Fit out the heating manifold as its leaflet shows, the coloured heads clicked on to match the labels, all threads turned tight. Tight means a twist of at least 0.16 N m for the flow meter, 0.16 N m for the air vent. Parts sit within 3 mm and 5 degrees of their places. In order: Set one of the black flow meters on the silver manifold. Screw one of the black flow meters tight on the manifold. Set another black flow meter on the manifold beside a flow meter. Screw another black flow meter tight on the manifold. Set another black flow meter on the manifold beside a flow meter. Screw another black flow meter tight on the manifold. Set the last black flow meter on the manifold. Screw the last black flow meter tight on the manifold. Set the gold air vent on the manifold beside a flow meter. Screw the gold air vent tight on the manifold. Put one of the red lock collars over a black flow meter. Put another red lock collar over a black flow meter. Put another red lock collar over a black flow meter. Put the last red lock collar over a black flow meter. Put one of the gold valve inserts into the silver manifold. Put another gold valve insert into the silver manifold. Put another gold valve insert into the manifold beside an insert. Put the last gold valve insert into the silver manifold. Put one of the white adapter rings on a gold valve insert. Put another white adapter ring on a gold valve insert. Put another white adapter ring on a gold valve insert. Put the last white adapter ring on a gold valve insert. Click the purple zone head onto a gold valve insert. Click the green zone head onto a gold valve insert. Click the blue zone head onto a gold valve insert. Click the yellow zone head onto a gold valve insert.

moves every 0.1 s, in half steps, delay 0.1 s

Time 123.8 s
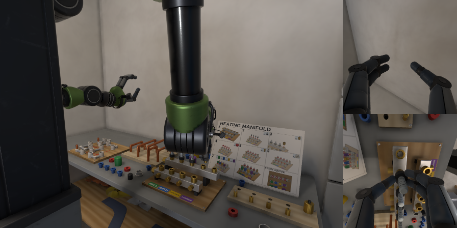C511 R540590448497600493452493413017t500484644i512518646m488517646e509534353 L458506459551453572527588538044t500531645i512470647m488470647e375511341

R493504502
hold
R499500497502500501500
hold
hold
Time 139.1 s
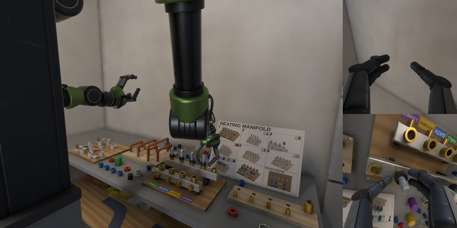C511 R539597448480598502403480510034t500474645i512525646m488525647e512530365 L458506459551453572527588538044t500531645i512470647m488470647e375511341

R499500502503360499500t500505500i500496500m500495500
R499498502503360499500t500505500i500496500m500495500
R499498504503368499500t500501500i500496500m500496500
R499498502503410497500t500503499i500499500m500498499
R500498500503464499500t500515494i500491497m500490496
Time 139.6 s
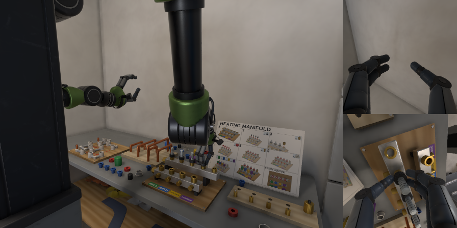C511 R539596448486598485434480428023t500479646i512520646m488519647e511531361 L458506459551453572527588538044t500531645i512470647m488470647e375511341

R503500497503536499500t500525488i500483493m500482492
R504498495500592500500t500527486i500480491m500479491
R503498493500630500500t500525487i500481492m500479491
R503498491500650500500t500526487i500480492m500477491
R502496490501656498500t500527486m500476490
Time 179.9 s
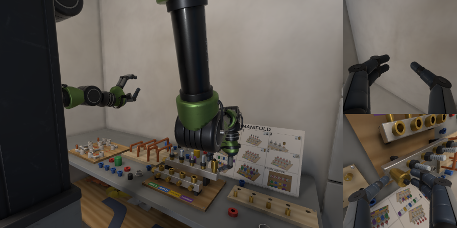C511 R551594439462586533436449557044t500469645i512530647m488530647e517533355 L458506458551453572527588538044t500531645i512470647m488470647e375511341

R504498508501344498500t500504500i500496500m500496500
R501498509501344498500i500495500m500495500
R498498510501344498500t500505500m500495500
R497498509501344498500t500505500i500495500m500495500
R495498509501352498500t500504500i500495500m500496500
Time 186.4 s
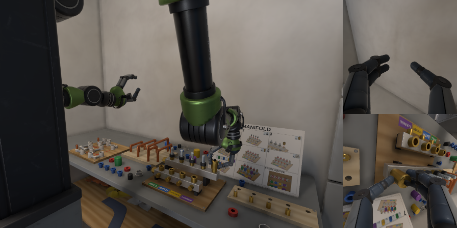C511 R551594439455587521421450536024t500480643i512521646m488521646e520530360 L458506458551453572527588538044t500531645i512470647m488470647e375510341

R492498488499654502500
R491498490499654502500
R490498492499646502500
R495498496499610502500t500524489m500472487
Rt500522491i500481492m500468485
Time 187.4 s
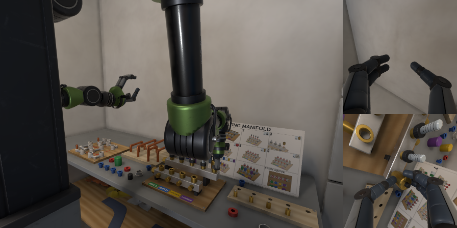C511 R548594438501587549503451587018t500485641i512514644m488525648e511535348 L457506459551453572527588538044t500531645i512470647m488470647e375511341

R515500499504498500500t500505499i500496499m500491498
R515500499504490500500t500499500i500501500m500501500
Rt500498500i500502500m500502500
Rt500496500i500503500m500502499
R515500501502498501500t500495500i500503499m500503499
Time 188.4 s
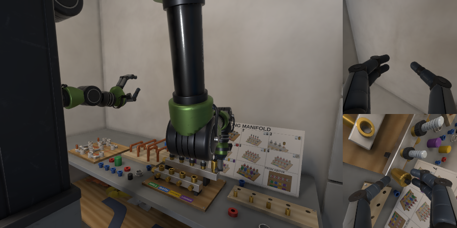C511 R550594438499587550499450587043t500472644i512530646m488532647e512535348 L458506458551453572527588538044t500531645i512470647m488470647e375511341

R501452485499494497500i500497500
R502454473495488496500t500501501i500496500m500497500
R509466448488478493500i500495500
R516482423479466492500t500504500i500498500
R523506398471450487500t500513496i500491498m500491498
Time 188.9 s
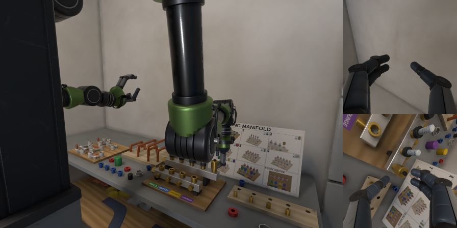C511 R551586433497588547491453588043t500470646i512531647m488530647e511535347 L458506458551453572527588538044t500531645i512470647m488470647e375511341

R526528384465438485500t500499500i500498500m500499500
R526548378461430483500
R526562379458428482500t500493502
R523574387460432481500
R520580401464438482500
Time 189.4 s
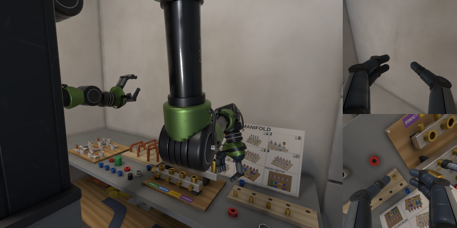C511 R556594411492597523451476584040t500471646i512528646m488528646e508536340 L458506458551453572527588538044t500531645i512470647m488470647e375511341

R514578422471450485500
R509566446478462490500
R505546470
R501526485493488495500
hold
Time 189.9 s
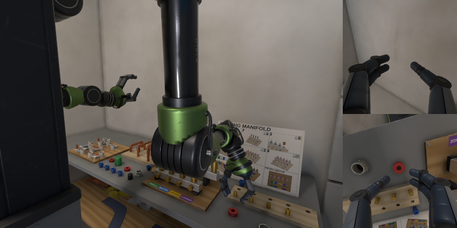C511 R558607398495600504428493569040t500470646i512528646m488528646e505537334 L458506458551453572527588538044t500531645i512470647m488470647e375511341

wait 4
R500498500
hold
hold
R497522501
R495544502
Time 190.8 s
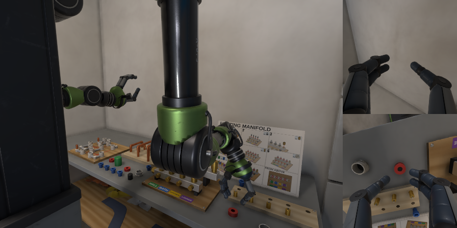C511 R558607398496600504427495568040t500470646i512528646m488528646e505537334 L458506458551453572527588538044t500531645i512470647m488470647e375511341

R495564502
R496568500t500505500i500496500m500496500
R498560499i500495500m500495500
R498548499t500506500
R498530499t500504500i500495500m500495500
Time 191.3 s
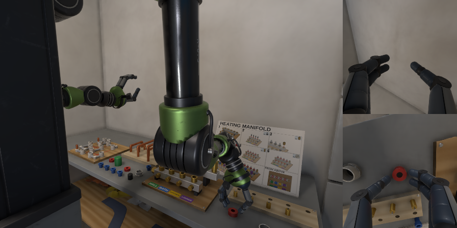C511 R558617398496600504427495568037t500473646i512527646m488526646e506537336 L458506458551453572527588538044t500531645i512470647m488470647e375511341

Rt500509498i500494499m500494499
Rt500519493i500486496m500486496
Rt500527487i500480492m500480492
R501502498499500502500t500521491i500483494m500483494
Rt500518493m500484495
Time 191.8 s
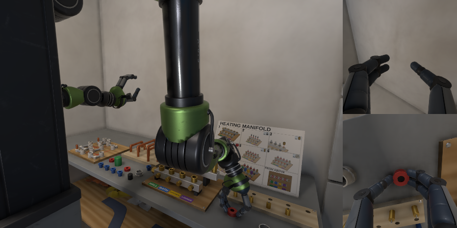C511 R558621398496600504427495568025t500479644i512522646m488522646e507537337 L458506458551453572527588538044t500531645i512470647m488470647e375511341

Rt500517494i500484495m500485495
Rt500516494i500485495
R498498499m500486496
R497482503t500515495i500486496
R497462509500498500500
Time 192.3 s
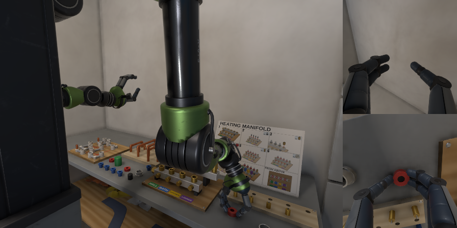C511 R558621398496600503427494568025t500479644i512522646m488522646e507536338 L458506458551453572527588538044t500531645i512470647m488470647e375511341

R490436526500488500500
R483416545500478500500
R475406561500466500500t500514495i500487496m500488496
R471406572500458500500i500488496
R470410576500454500500
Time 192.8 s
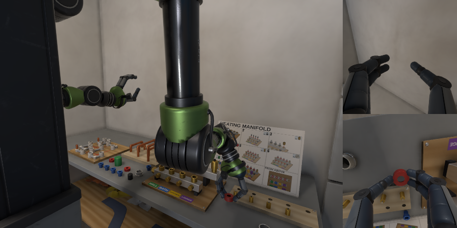C511 R555608405495600503419495559026t500479645i512522646m488522646e506537338 L458506458551453572527588538044t500531645i512470647m488470647e375511341

R470416576500452500500
R470422574500450500500
R470428574500450500500
R470430576500450500500
R469432578500450500500
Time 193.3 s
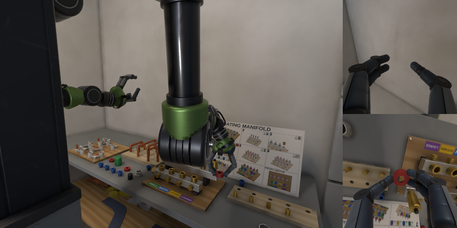C511 R549593420495600501405495530026t500479645i512522646m488522646e507536343 L458506458551453572527588538044t500531645i512470647m488470647e375511341

R467434582502452501500
R466436586502452501500
R463442593502452501500t500513496
R462450597500454500500
R467468584500462500500
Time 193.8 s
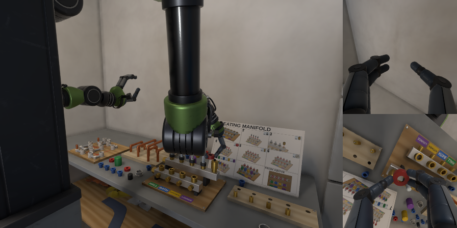C511 R544581435495600500400495501026t500479645i512522646m488522646e508534352 L458506458551453572527588538044t500531645i512470647m488470647e375511341

R474488565500472500500
R483508541502480501500m500489497
R489520524502486501500t500513496
R494520511i500489497
hold
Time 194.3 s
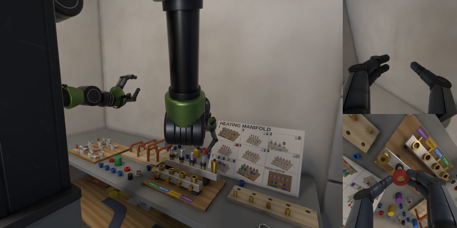C511 R539579448495600498402495481026t500479645i512522646m488521646e509532361 L458506459551453572527588538044t500531645i512470647m488470647e375511341

hold
hold
Rt500512497m500490497
Ri500490497
R501500496t500511497
R501506496503500499500i500491497m500491497
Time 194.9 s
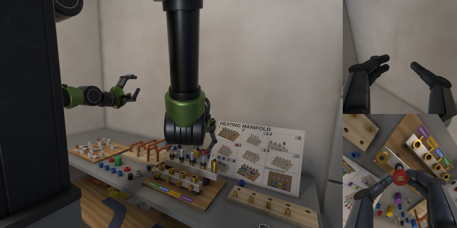C511 R538581448495600499402495479026t500478645i512522646m488521646e508532361 L458506459551453572527588538044t500531645i512470647m488470647e375511341

R502514494504500500500t500509497i500492498m500492498
R502526494t500508497m500493498
R500534496t500508498i500493498
R499542497t500508498
R499548497t500509497i500492498
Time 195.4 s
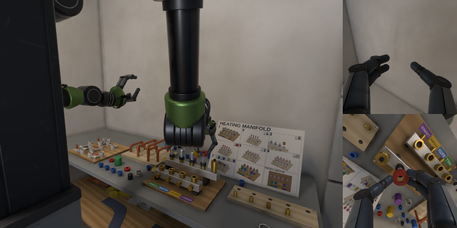C511 R539584448495600500402495479027t500478645i512522646m488522646e508532360 L458506459551453572527588538044t500531645i512470647m488470647e375511341

R501550498
R501548498
R501540498
R499532497t500510497m500492497
R499520497i500491497m500491497
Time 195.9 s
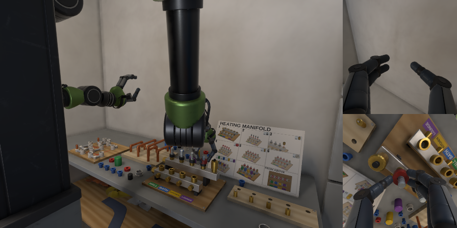C511 R539594448495600500402495479026t500478645i512522646m488522646e508532360 L458506459551453572527588538044t500531645i512470647m488470647e375511341

hold
Rt500511497i500490497
Rt500512496m500490497
Ri500490497
hold
Rt500509497i500492498m500492498
Rt500503499i500497499m500497499
R499500497t500499500i500501500m500501500
Rt500498500i500502500m500502500
R501496498t500497500i500503500m500503500
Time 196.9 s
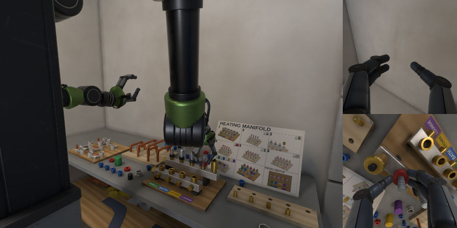C511 R539596448495600501402495479029t500477645i512523646m488522646e508532360 L458506458551453572527588538044t500531645i512470647m488470647e375511341

R499480497t500496500i500504500m500504500
R497456497500498500500m500504500
R488426491500496500500t500497500
R472406483500492500500t500497500i500502500m500502500
R447404470500490500500
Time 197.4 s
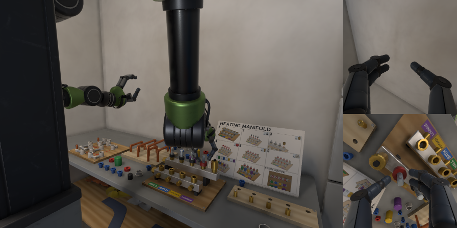C511 R538589448495600500402495478038t500472645i512527646m488527646e508532359 L458506459551453572527588538044t500531645i512470647m488470647e375511341

R421414456500488500500
R399442443498486499500
R384468438497484501500i500501500m500501500
R378494433497482501500
R376512432497482501500
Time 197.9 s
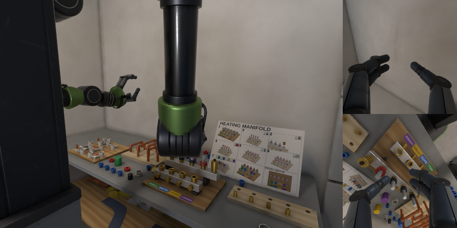C511 R521576439496600500405496470041t500470645i512528646m488528646e504535350 L458506458551453572527588538044t500531645i512470647m488470647e375511341

R378526431497482501500
R380536434499482502500
R382546433499482502500
R381552435499482502500
R385558436499482502500
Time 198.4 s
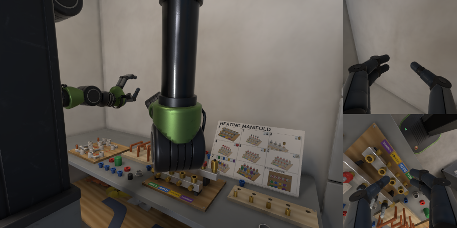C511 R500581427496600499409496460041t500470645i512529646m488529646e502537337 L458506458551453572527588538044t500531645i512470647m488470647e375511341

R386562439499484502500
R394566441499486502500
R401566446499486502500
R421562456
R440552465499492502500
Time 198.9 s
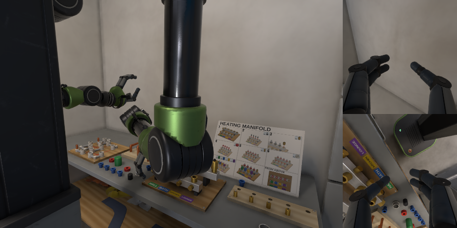C511 R477594415496600498414496449041t500470645i512529646m488529646e503537331 L458506458551453572527588538044t500531645i512470647m488470647e375511341

R465536479
hold
hold
hold
hold
